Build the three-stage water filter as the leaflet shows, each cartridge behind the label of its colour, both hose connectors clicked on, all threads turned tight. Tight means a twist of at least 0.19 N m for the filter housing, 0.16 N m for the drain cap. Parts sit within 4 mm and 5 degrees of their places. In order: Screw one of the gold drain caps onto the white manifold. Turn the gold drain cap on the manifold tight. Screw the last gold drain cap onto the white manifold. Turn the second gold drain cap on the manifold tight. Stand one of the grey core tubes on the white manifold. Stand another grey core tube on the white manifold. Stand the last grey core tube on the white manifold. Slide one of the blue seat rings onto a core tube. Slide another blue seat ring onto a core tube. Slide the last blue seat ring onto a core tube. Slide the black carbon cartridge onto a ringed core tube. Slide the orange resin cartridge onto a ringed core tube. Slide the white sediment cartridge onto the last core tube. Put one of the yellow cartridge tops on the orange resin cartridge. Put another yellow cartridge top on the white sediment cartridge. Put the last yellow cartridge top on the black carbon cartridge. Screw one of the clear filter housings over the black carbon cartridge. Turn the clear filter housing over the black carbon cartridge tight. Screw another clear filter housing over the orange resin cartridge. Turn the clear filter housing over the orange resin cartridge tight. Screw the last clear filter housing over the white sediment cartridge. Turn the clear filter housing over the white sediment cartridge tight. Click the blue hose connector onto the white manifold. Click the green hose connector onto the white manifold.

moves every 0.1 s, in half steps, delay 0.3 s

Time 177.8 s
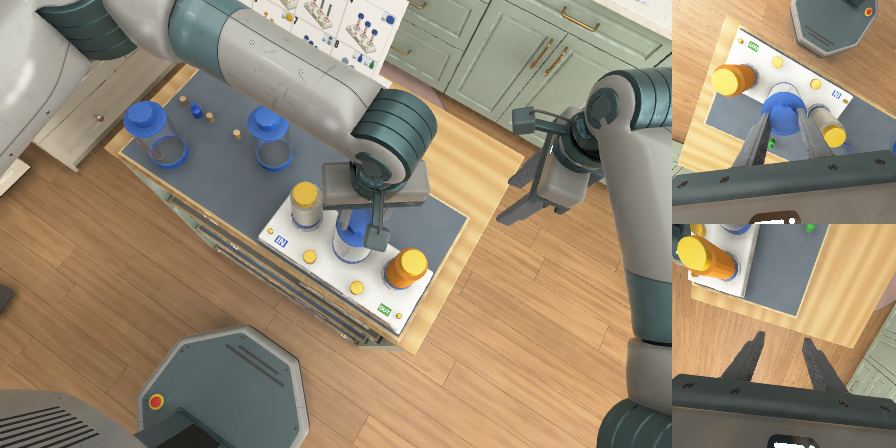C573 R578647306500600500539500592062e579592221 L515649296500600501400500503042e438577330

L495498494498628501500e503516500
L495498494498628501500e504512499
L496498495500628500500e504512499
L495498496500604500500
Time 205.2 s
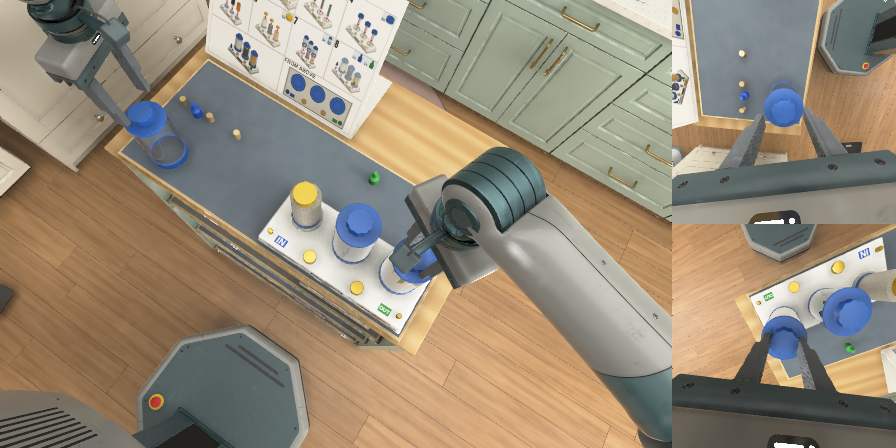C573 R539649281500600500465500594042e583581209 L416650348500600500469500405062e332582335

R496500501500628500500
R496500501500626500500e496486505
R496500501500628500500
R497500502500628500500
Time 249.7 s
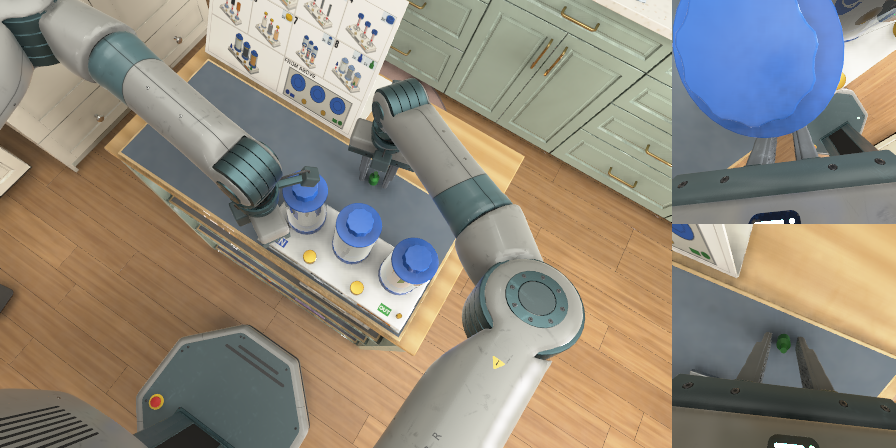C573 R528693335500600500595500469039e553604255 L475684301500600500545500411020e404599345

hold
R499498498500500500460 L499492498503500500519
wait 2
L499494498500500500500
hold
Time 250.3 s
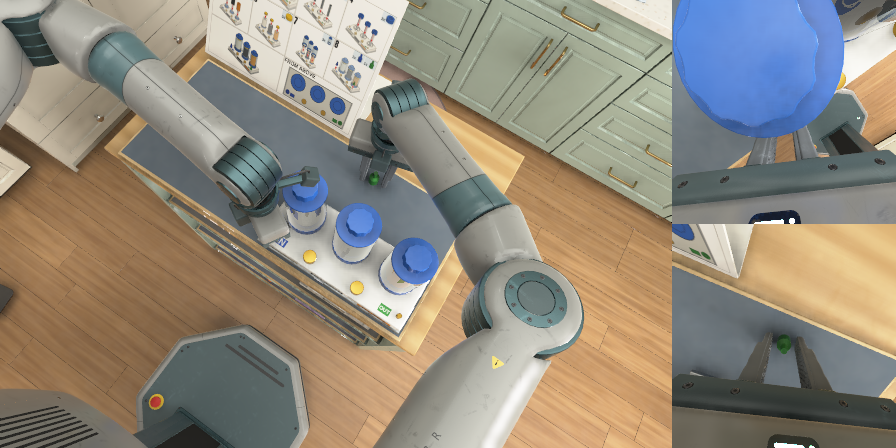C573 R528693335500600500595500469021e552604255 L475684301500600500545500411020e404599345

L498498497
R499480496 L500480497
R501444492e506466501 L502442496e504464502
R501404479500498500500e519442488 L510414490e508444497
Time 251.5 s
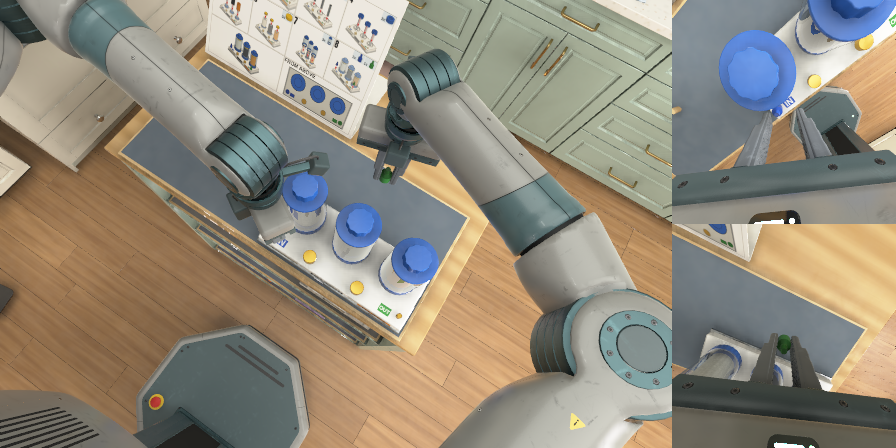C573 R530663323500600501596500473020e563585244 L478667299500600501545501411039e408587344

R515422368497486502500e550458397
R516440362497486502500e548468391
R517460357497486500500
R515492358497486500500
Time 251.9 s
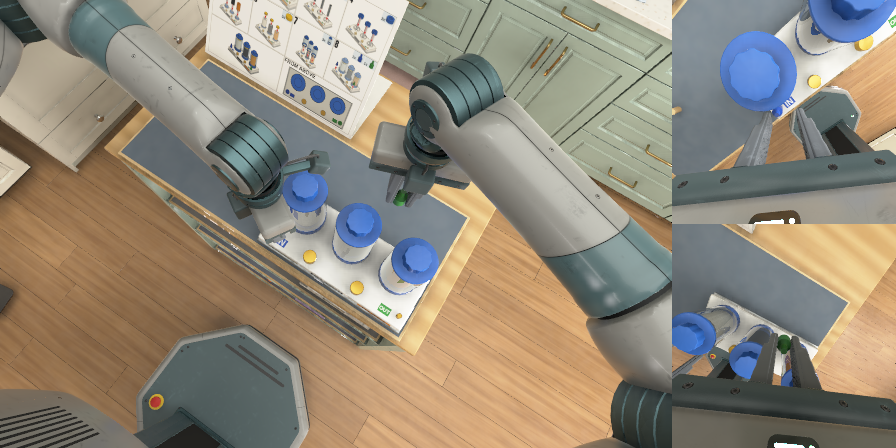C573 R532645304501600501598499480020e573575228 L478666299500600500545500411039e408587344

R514526366497486500500
R512568388496488501500
R509604416496492501500
R503626445498494501500e518570461
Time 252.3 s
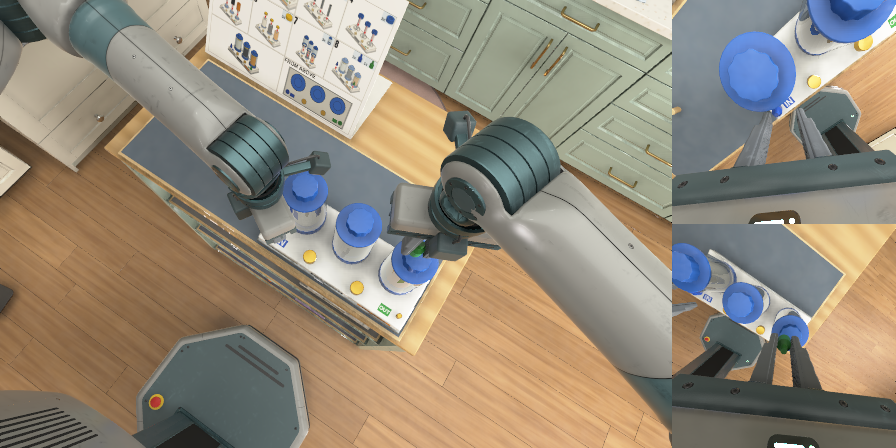C573 R535638279501600502599500488020e581571207 L478666299500600500545500411039e408587344

R500636470e511572484
R498624487e506564498
R498604494500500500500
R498570497
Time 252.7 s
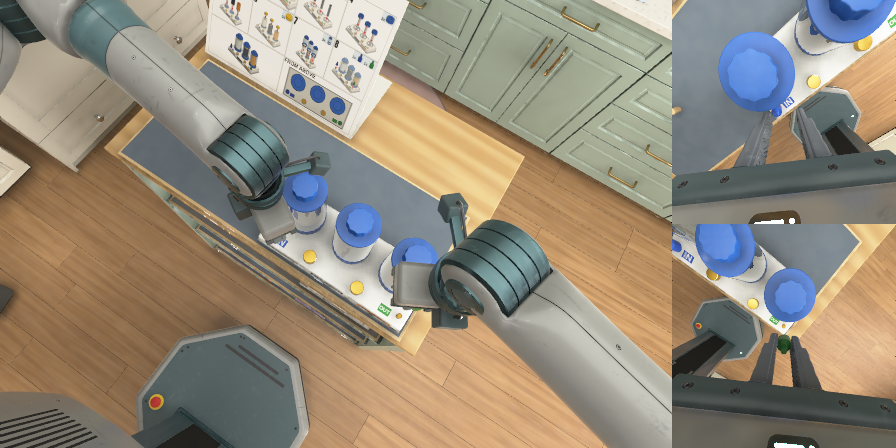C573 R537653263500600500600500494020e586581194 L479666299500600501545500411039e408587344

R497536500
hold
R497500500
hold
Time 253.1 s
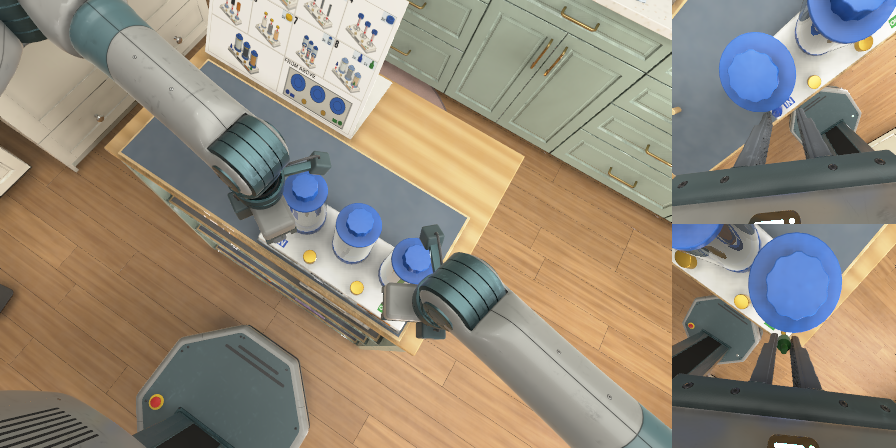C573 R538673261500600500600500495020e587591194 L479667299500600501545500411039e408587344

hold
hold
hold
L496498501
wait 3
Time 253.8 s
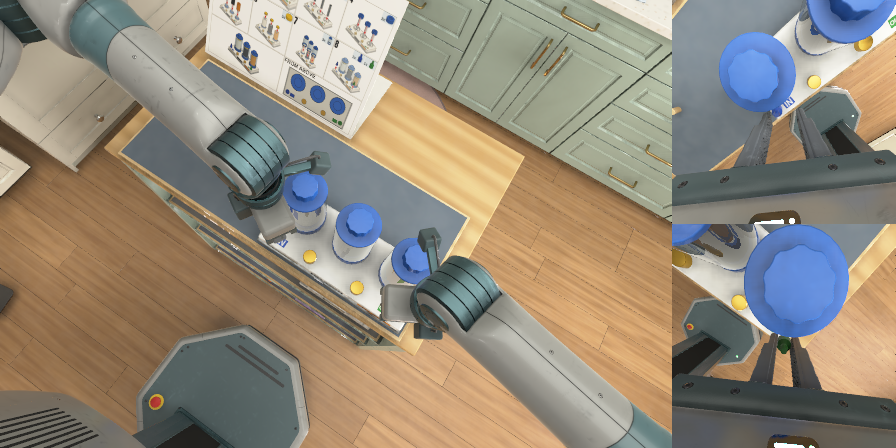C573 R538675261500600500600500494020e587592194 L479666299500600501545500411039e408587344

L497500500
hold
R497500500
R497516500 L497498500
R496534501
R496542501
R496538501
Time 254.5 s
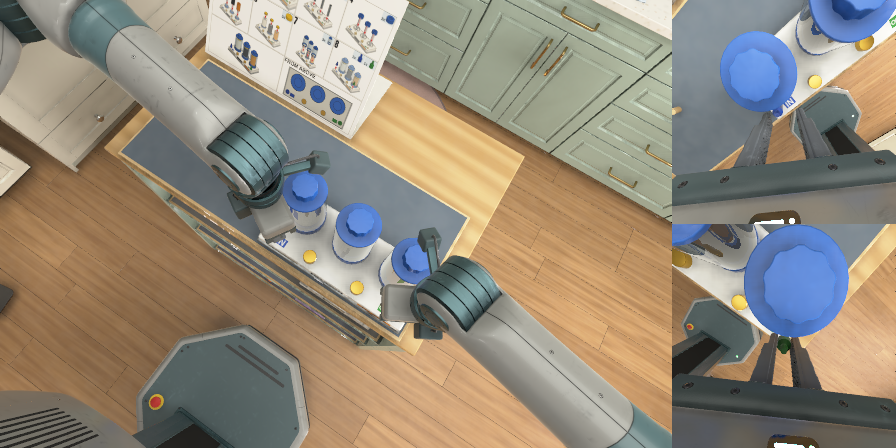C573 R538674261500600500600500494020e587592194 L478667299500600501545500411039e407587344

R497522500
hold
hold
hold
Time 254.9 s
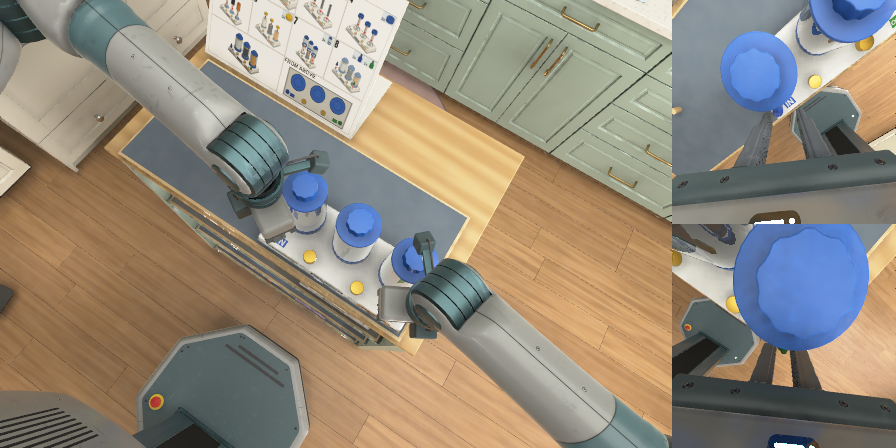C573 R537681262500600500600500494020e587595195 L478667299500600501545500411039e407587344

hold
R499514498
R499522498
R499528498
R499528498
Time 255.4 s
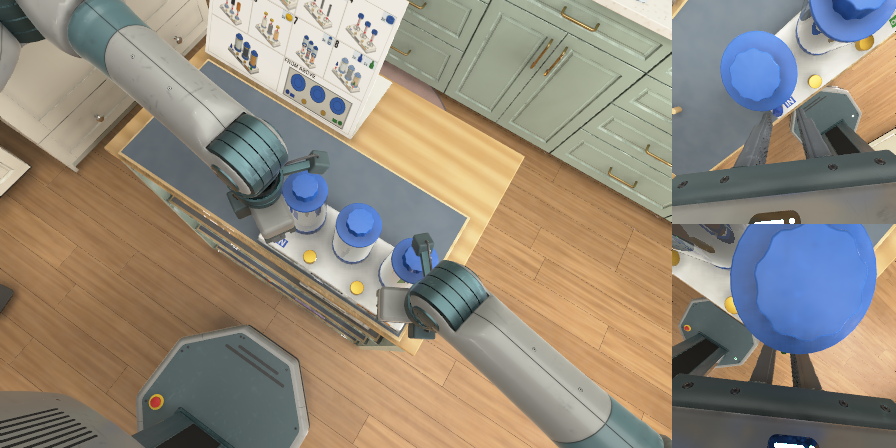C573 R537682262500600500600500494020e587596195 L478667299500600501545500411039e407587344

hold
hold
R499510498
R499502498
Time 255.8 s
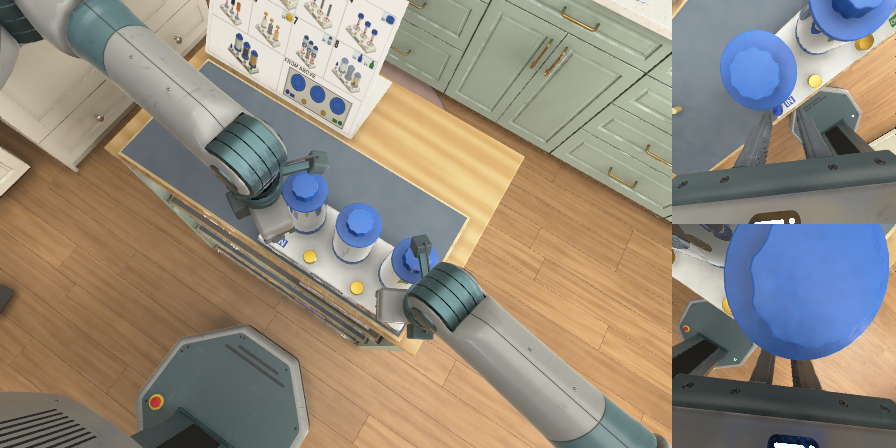C573 R537684262500600500600500494021e587597196 L478666299500600501545500411039e407587344

R499500498
hold
hold
R497496500
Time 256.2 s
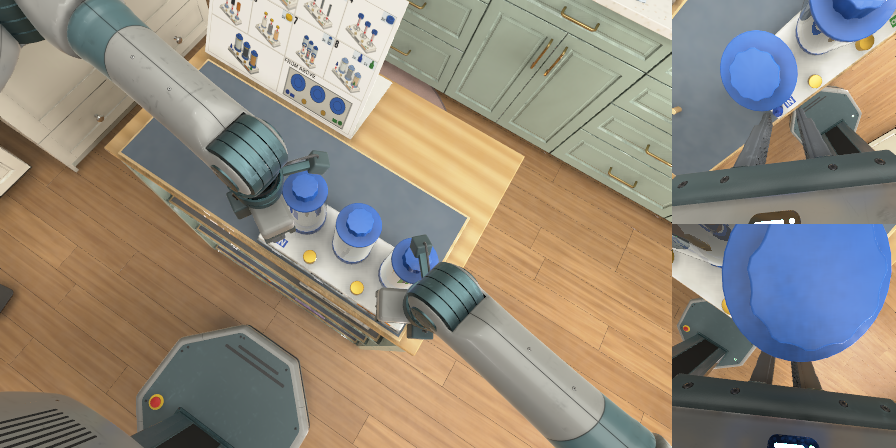C573 R537684262500600500600500494020e587597196 L478667299500600500545500411039e407588344

R497492500
hold
hold
hold
R497492500502500499519
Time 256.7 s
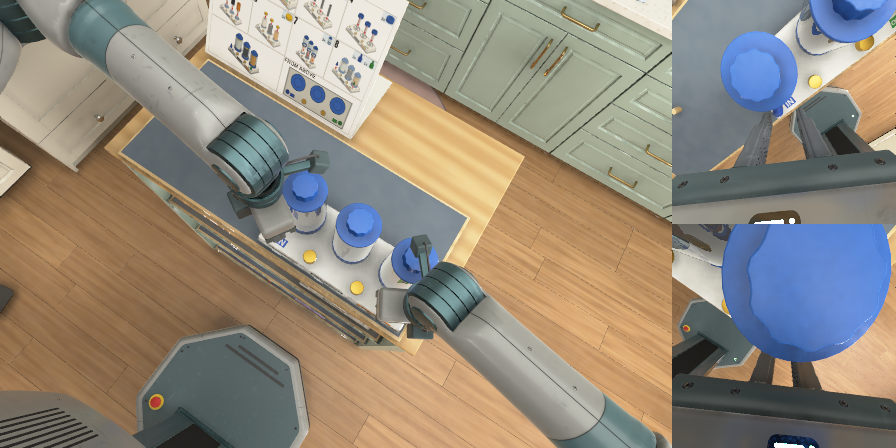C573 R537684262500600500600500494020e587597196 L478667299500600500545500411039e407587344

hold
hold
hold
R499494498
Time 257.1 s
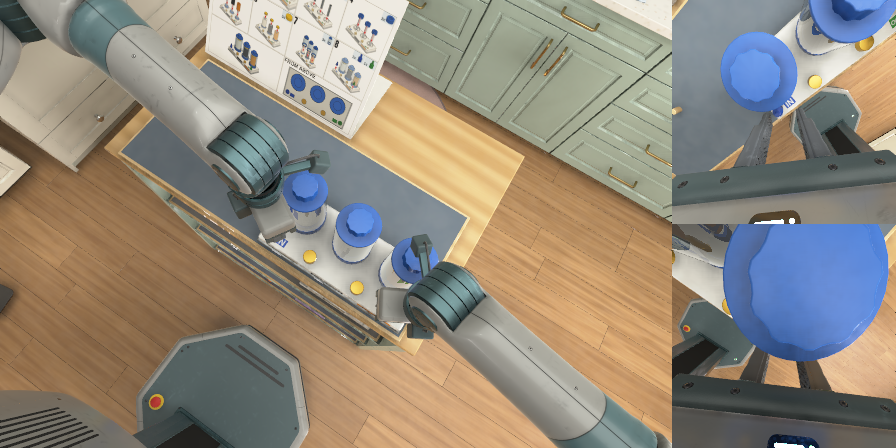C573 R537683262500600500600500494039e587597196 L478666299500600501545500411039e407587344

R501466494e502476499
R502432489
R504398479
R507378470
R512370463
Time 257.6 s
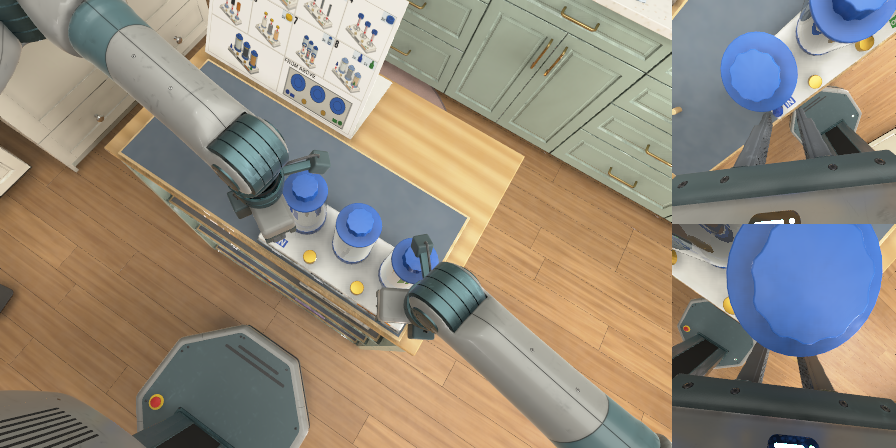C573 R538682262500600500600500494039e587596195 L478667299500600500545500411039e407587344

R513368460e500434450
R513372458
R513378458497500500500
R511396462
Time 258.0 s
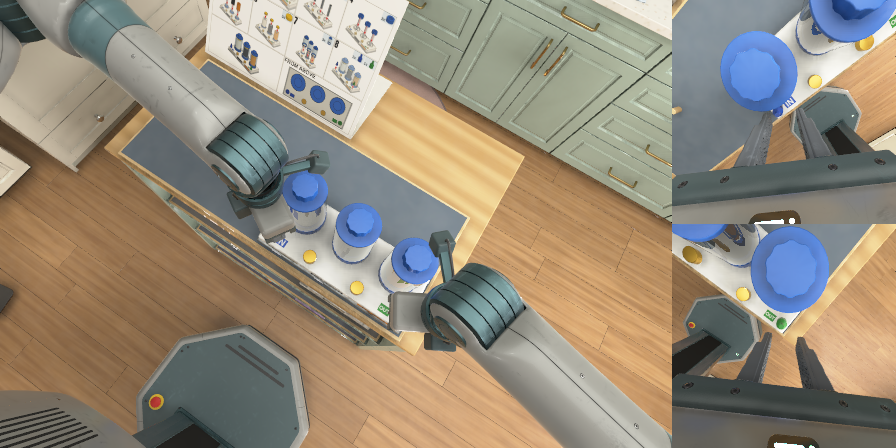C573 R539662257500600501600500494039e588586188 L478666299500600500545500411039e407587344

R509416468
R505448481
hold
hold
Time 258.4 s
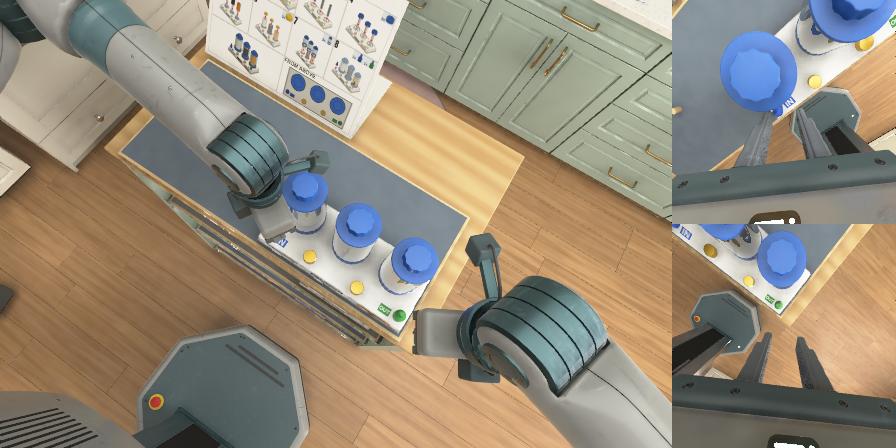C573 R542641250500600501600500494039e587576178 L478666299500600500545500411039e407587344

hold
R496498498
hold
hold
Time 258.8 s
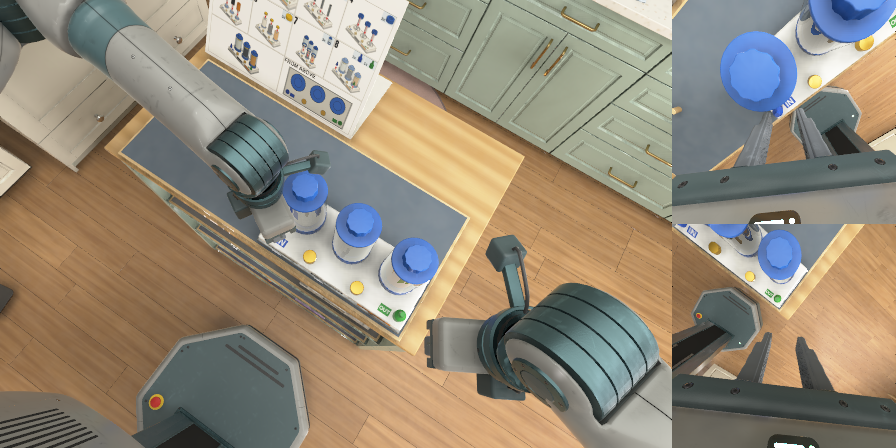C573 R543635248500600500600500494039e587574176 L478667299500600501545500411039e407587344

hold
R494498499
hold
hold
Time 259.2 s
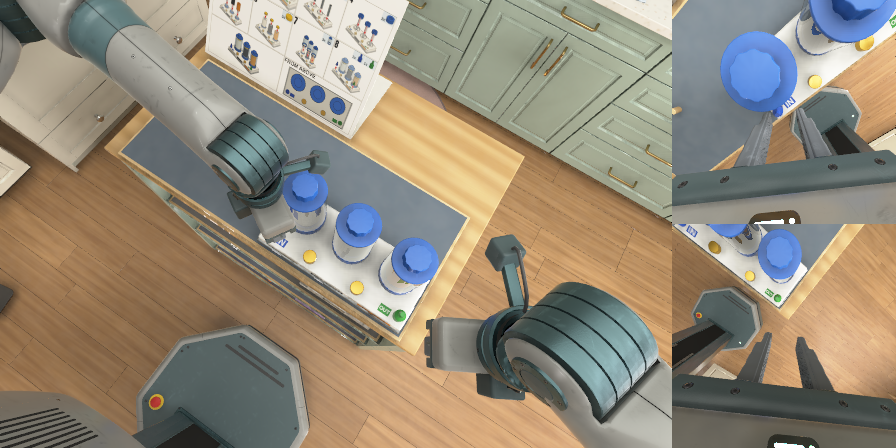C573 R543635248500600500600500494039e587574176 L478667299500600501545500411039e407587344

hold
L472470506
L444442515
L417412526
L402400529
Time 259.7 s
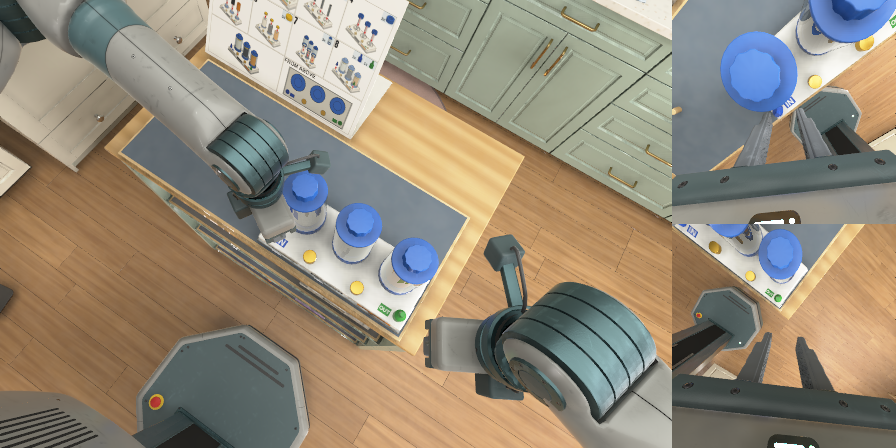C573 R543635248500600500600500494039e587574176 L478667299500600501545500411039e407587344

L397392530
L401394528e386438496
L413406524
L431424518
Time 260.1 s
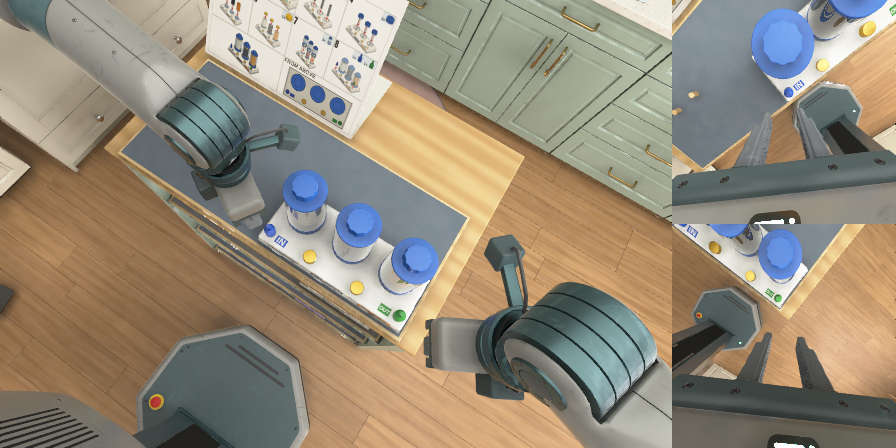C573 R543635248500600500600500494039e587574176 L467654303501600501545500411039e394580346

L456454511
hold
hold
hold
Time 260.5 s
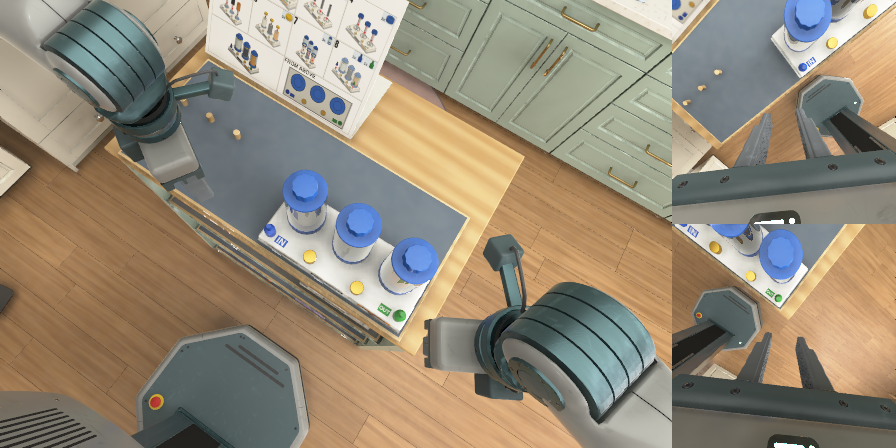C573 R542635248500600500600500494039e587574176 L451637307501600501545500411039e375570345

hold
hold
hold
hold
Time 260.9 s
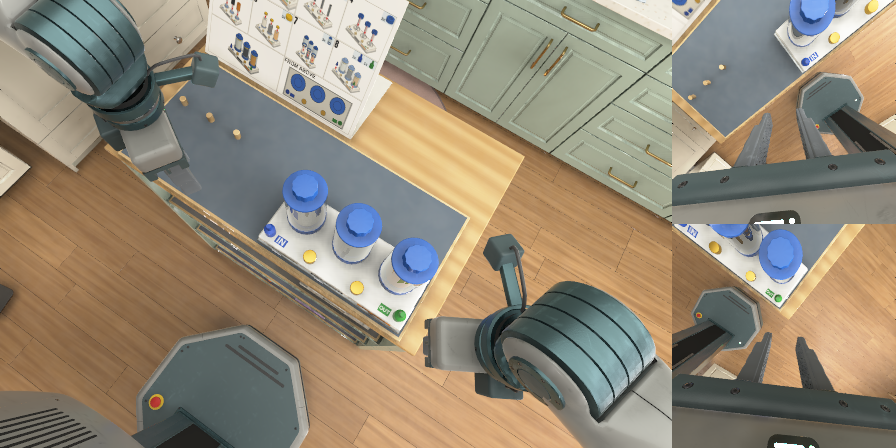C573 R543635248500600500600500494039e587574176 L449635308500600501545500411039e372569344

hold
hold
hold
hold
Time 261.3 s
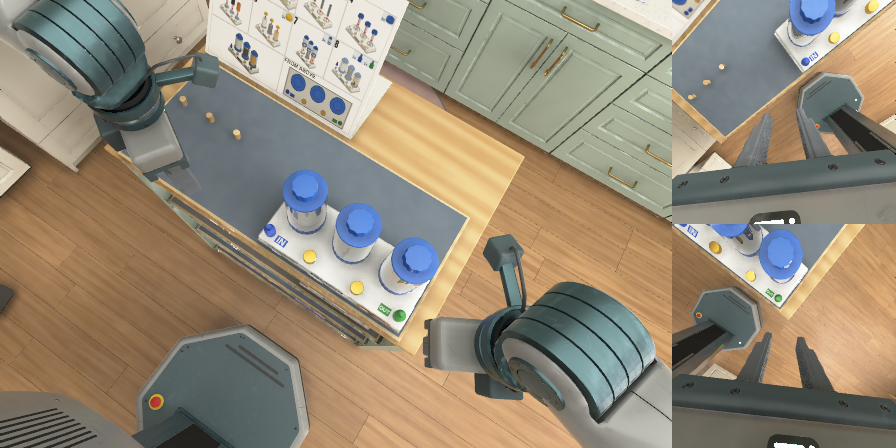C573 R543635248500600500600500494039e587574176 L449635308500600501545501411039e372569344

hold
hold
hold
hold
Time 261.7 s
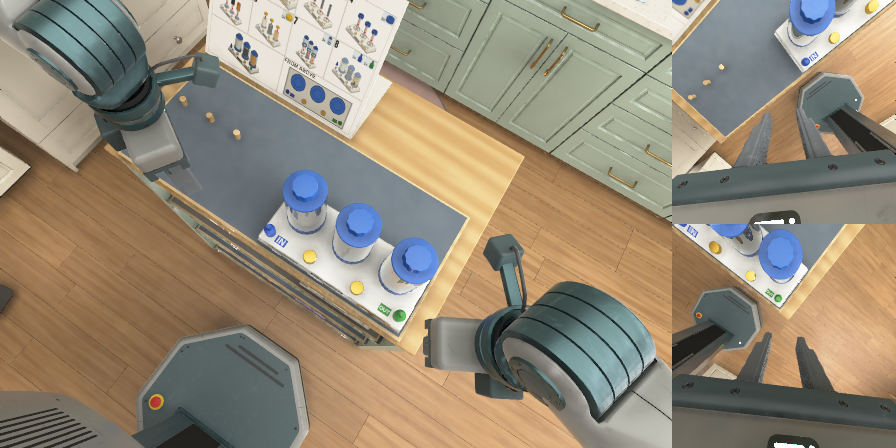C573 R543635248500600500600500494039e587574176 L449635308500600501545501411039e372569344

hold
hold
hold
hold
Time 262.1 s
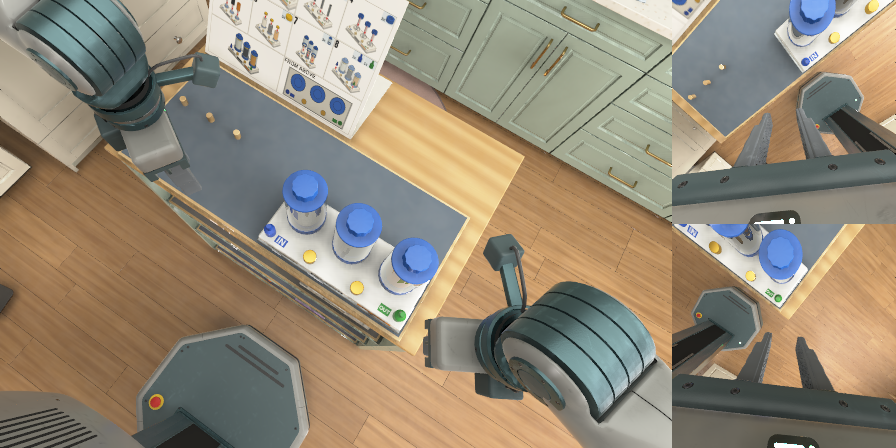C573 R543635248500600500600500494039e587574176 L449635308500600501545501411039e372569344

done
